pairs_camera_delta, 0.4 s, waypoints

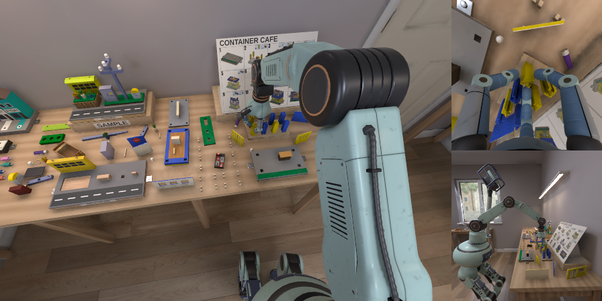R 121 -104 794, 0 54 84, -13 -84 53, 30, tips 0 -23 146, 20 11 146, -20 12 147. Base. Camera 1448, 0 -54 -84

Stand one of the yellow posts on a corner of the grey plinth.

position x=+0 y=+0 z=+0 rotation rx=-0.1 ry=-0.6 rz=-0.7 grip=-9 thumb thumb_x=+0 thumb_y=+4 thumb_z=+0 index index_x=-4 index_y=-3 index_z=+0 middle middle_x=+4 middle_y=-3 middle_z=+0
